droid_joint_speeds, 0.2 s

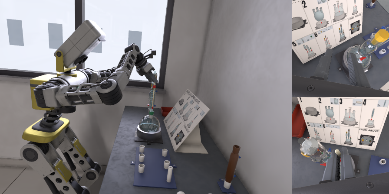R joints 100 13 -60 90 -113 92 44, 516 33 369, 62 32 -72, 47 -88 1, 5. L joints 79 63 -44 107 -89 79 6, 501 242 328, 60 -44 -67, -60 -80 0, 30. Torso joints 333. Base. Camera 499 -1000 579, -2 96 -29, 99 5 9

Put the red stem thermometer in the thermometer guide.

[-0.06, 0.03, -0.03, 0.08, -0.04, -0.03, 0.04, 1.00, 0.00, 0.01, 0.00, 0.00, 0.00, 0.00, 0.00, 0.72, 0.000, 0.000, 0.000, 0.00]
